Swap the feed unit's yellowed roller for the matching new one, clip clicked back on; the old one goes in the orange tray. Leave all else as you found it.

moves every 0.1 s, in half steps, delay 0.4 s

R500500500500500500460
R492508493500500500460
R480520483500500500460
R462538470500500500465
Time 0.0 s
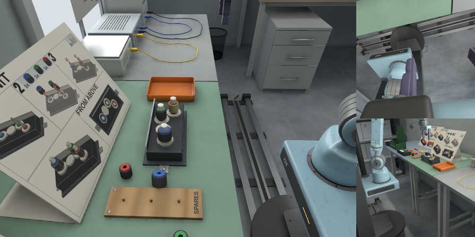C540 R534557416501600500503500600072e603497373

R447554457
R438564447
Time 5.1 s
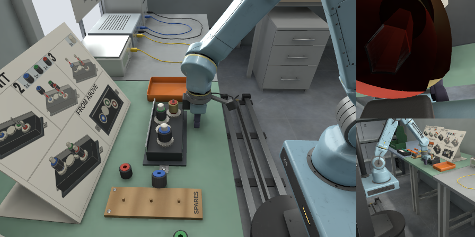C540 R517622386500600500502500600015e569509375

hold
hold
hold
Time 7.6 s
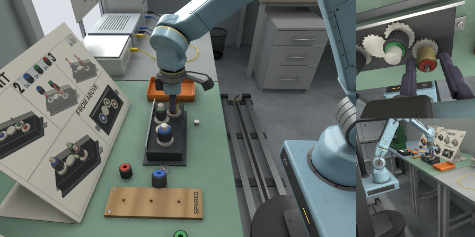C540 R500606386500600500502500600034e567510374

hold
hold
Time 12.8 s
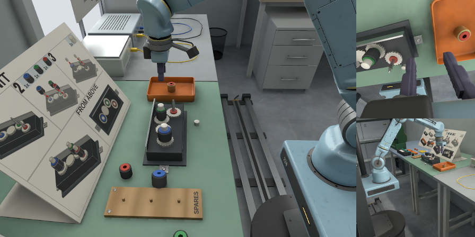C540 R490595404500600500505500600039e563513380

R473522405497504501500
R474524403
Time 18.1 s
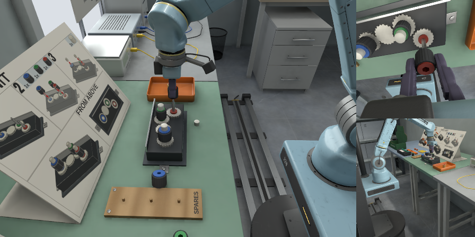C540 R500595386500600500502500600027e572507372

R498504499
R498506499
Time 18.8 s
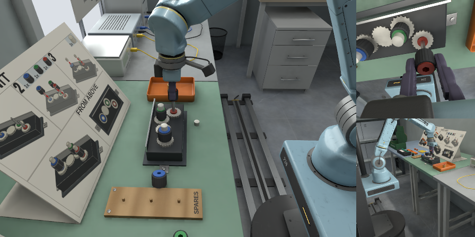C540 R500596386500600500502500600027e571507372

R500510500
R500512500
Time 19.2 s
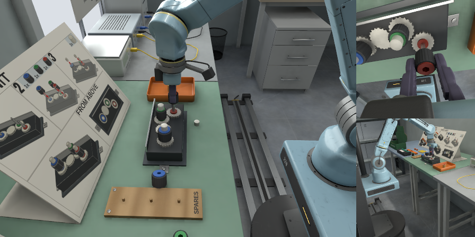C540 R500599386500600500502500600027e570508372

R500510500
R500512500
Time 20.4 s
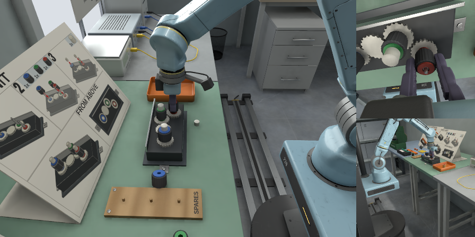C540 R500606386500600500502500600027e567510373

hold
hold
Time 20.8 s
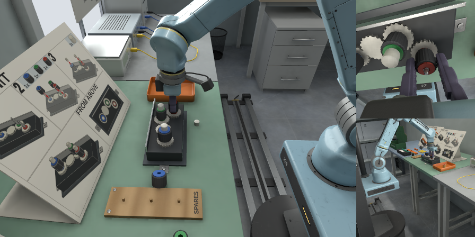C540 R500607386500600500502500600033e567510373

R500484496500500500491
R499464497
R501448498
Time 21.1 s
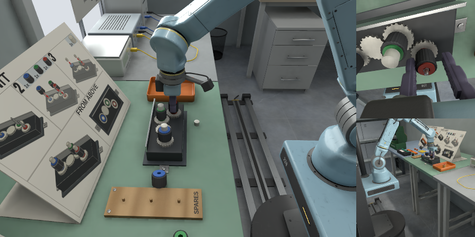C540 R500607386500600500502500600037e567510373

R510452499
R521468501
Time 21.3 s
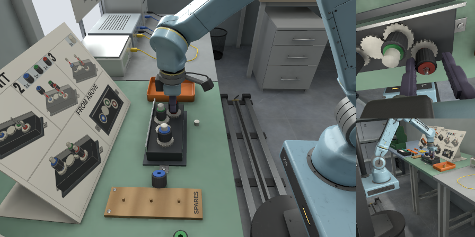C540 R500606386500600500502500600037e567510373

R537506501
R550542502
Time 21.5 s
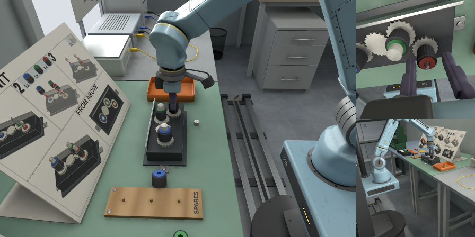C540 R500603385500600500502500600037e568509372

R557566502500502500500
R560576501
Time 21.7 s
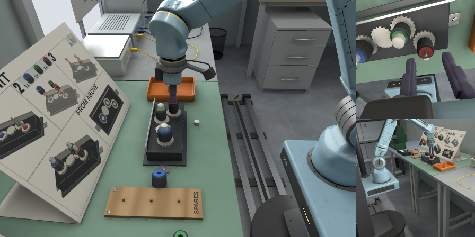C540 R500597385500600500502500600037e572507372

R544566501
R522548502
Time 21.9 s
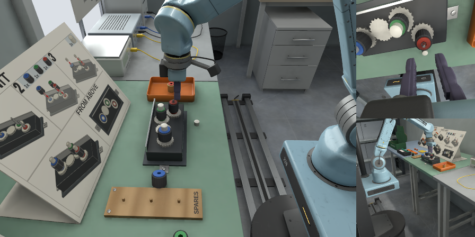C540 R504597385500600500502500600028e574506372

R507526500
hold
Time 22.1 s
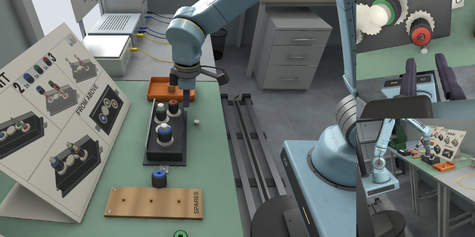C540 R511604385500600500502500600028e576505372

hold
hold
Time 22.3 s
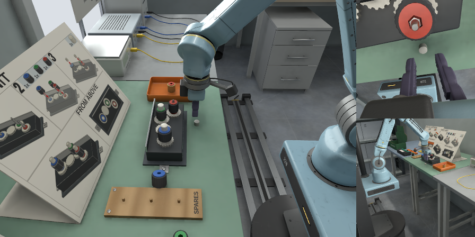C540 R516612385500600500502500600028e575506372

R499522502
R501542503500500500494
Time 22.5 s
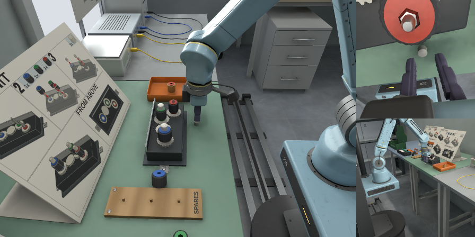C540 R517615386500600500503500600028e574506373

R500536504
R501518505
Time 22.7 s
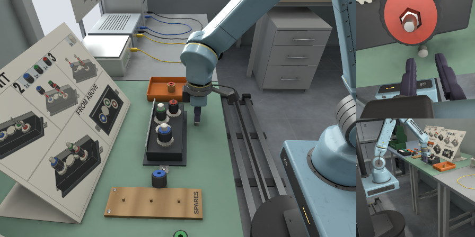C540 R517615385500600500502500600028e574506373

R500506504
hold
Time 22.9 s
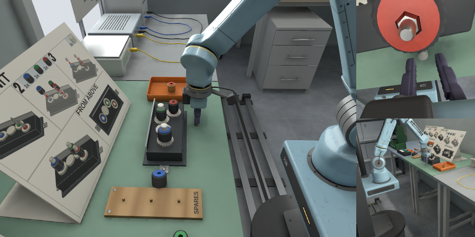C540 R517618386500600500502500600028e572507373

hold
R500500500500500500478
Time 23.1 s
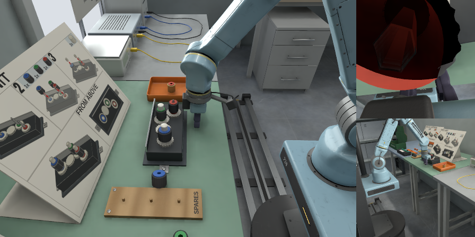C540 R517622386500600500503500600022e570508374

hold
hold
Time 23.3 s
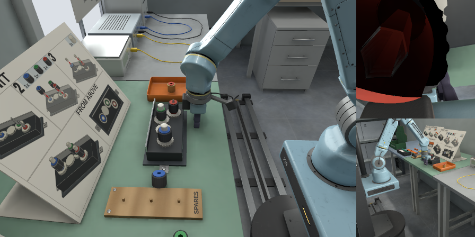C540 R517622386500600500502500600022e569509374

hold
hold
hold
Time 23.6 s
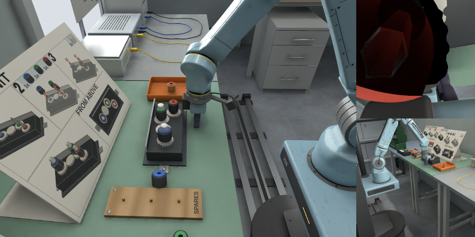C540 R517622386500600500502500600020e569509374

hold
hold
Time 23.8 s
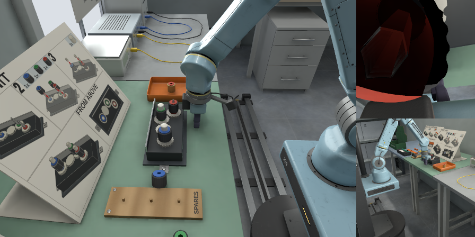C540 R517622386500600500502500600015e569509374

R500492500
R500484500
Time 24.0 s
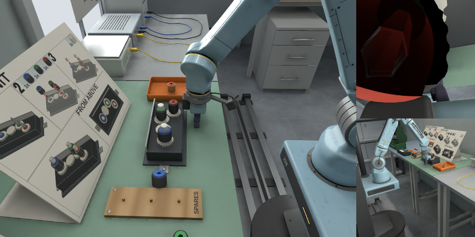C540 R517622386500600500502500600015e569509374

R498468499
R496452500
R490434501
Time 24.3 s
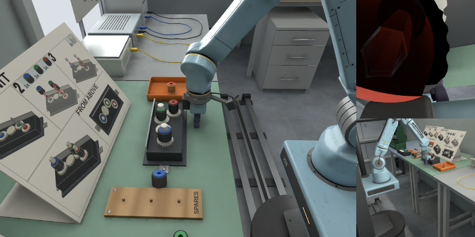C540 R517622386500600500502500600015e569509374

R478424501
R460426501
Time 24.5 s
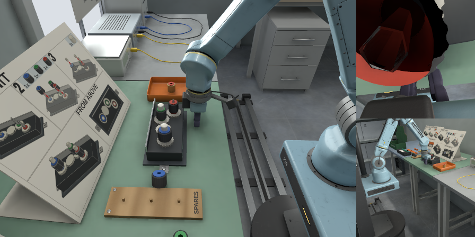C540 R517620386500600500503500600015e570508374

R444436504
R442458503
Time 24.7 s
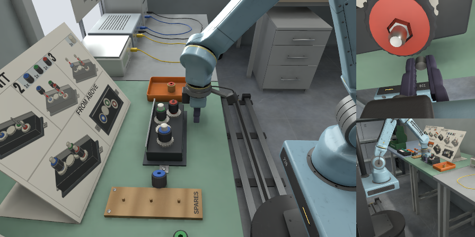C540 R516615386500600500503500600015e573506373

R448476501
R463496504
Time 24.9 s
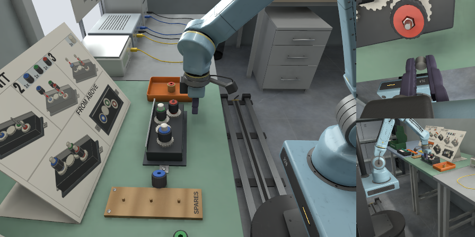C540 R514607387500600500503500600015e577505372

R480512502
R493512500
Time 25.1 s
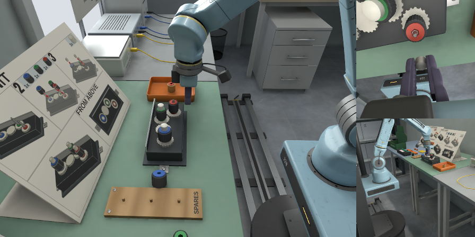C540 R508599387500600500503500600015e576505372

hold
R500500500
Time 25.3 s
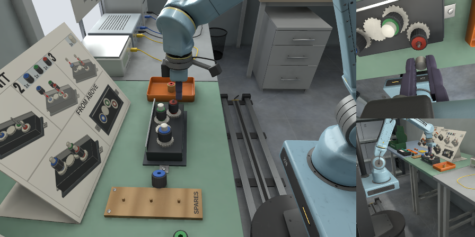C540 R502596387500600500503500600015e573506372

hold
hold
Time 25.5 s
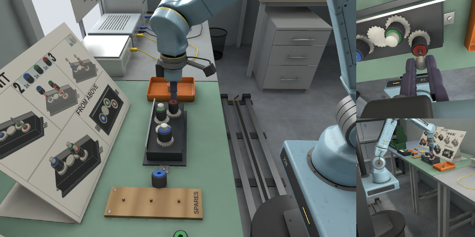C540 R500598387500600500503500600015e571508373

R500504500
R498510499
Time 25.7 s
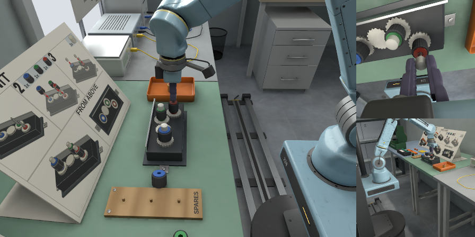C540 R500598387500600500503500600015e570508373

R498512499
R500512500
R502514501
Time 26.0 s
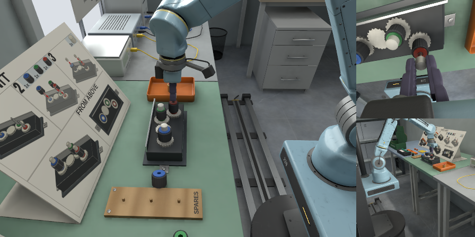C540 R500598387500600500503500600015e570508373

R500514500
R500512500
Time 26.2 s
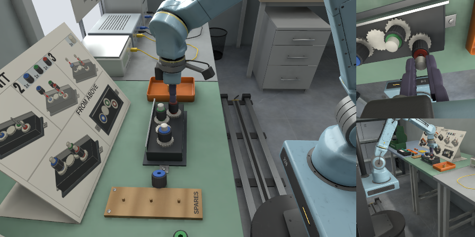C540 R500600387500600500503500600015e570508373

R500514500
R500516500500500500500
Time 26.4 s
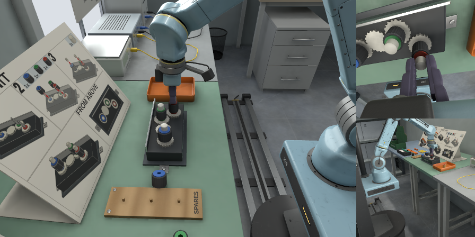C540 R500601387500600500503500600015e569508373

R500514500
R500510500
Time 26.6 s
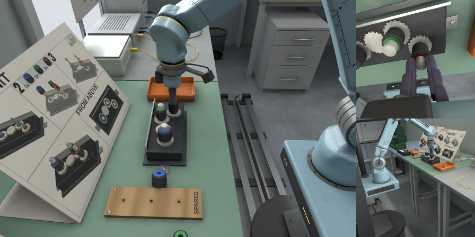C540 R500602387500600500503500600015e569509373

R500504500
R500500500
R500496500
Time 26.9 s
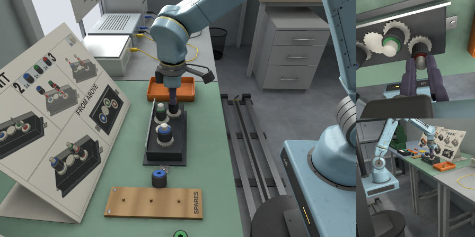C540 R500602387499600500503500600015e569509373

hold
hold
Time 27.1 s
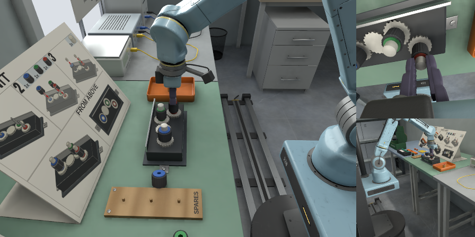C540 R500602387499600500503500600015e569509373

R500498500
R500500500500500500513
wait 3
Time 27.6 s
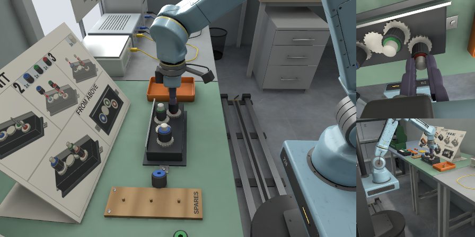C540 R500602387500600500503500600015e569509373

hold
R501494498
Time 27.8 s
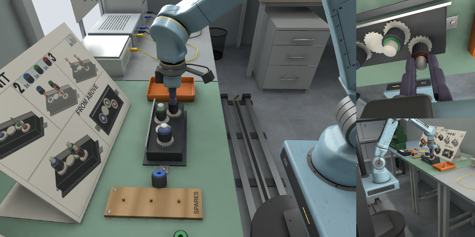C540 R500602387500600500503500600022e569509373

R500484496500500500512
R499464497
R501444498500500500524
